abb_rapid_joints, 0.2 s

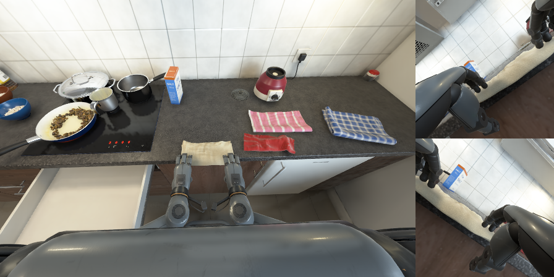R joints -8 46 -66 113 -75 -64 110, 384 -99 887, 65 0 -76, 76 -1 64, 71, tips 17 3 124, 27 90 125, 6 92 125, -16 88 121. L joints -11 40 -62 111 -79 -60 106, 389 77 887, 65 -1 -76, -76 1 -65, 70, tips 17 -5 124, 28 -90 125, 6 -93 124, -16 -89 121. Torso joints 746. Base. Head -2 55. Camera 122 -2 1489, 57 -2 -82, -3 -100 0
T_ROB_R: MoveAbsJ [-7.8,46.2,-66.1,113.0,-75.5,-64.3,109.9], vmax, fine, tool0;
T_ROB_R: g_MoveTo 70.7;
T_ROB_R: Set_thumb [16.8,3.4,124.1];
T_ROB_R: Set_index [27.5,89.5,124.7];
T_ROB_R: Set_middle [5.6,91.7,124.5];
T_ROB_R: Set_ring [-16.3,87.9,121.2];
T_ROB_L: MoveAbsJ [-11.2,39.8,-62.2,110.6,-78.9,-60.0,106.0], vmax, fine, tool0;
T_ROB_L: g_MoveTo 70.3;
T_ROB_L: Set_thumb [16.8,-4.7,123.7];
T_ROB_L: Set_index [27.5,-90.2,124.6];
T_ROB_L: Set_middle [5.6,-92.8,124.4];
T_ROB_L: Set_ring [-16.3,-88.5,121.2];
Set_torso [745.6];
Set_base [0.0,0.0,0.0];
Set_head [-1.9,55.1];

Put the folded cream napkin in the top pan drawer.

T_ROB_R: MoveAbsJ [-7.2,46.0,-66.1,111.6,-79.1,-65.2,112.4], vmax, fine, tool0;
T_ROB_R: g_MoveTo 67.1;
T_ROB_R: Set_thumb [16.8,5.4,124.1];
T_ROB_R: Set_index [27.5,86.5,124.7];
T_ROB_R: Set_middle [5.6,90.7,124.5];
T_ROB_R: Set_ring [-16.3,84.9,121.2];
T_ROB_L: MoveAbsJ [-10.3,39.8,-62.4,109.1,-82.7,-61.0,109.3], vmax, fine, tool0;
T_ROB_L: g_MoveTo 64.7;
T_ROB_L: Set_thumb [16.8,-8.7,123.7];
T_ROB_L: Set_index [27.5,-86.2,124.6];
T_ROB_L: Set_middle [5.6,-90.8,124.4];
T_ROB_L: Set_ring [-16.3,-85.5,121.2];
